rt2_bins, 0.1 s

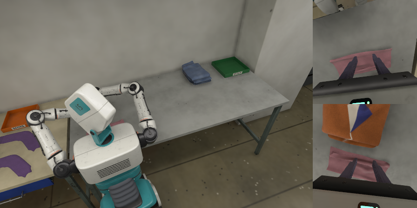R 487 -33 866, -4 0 -100, 0 -100 0, 60. L 371 23 864, 17 -1 -99, 21 98 3, 60. Base. Camera -654 -53 1936, 70 -25 -67, -40 -91 -8

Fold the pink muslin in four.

0 129 132 120 128 129 121 136 128 124 122 126 129 134 136 128 128 128
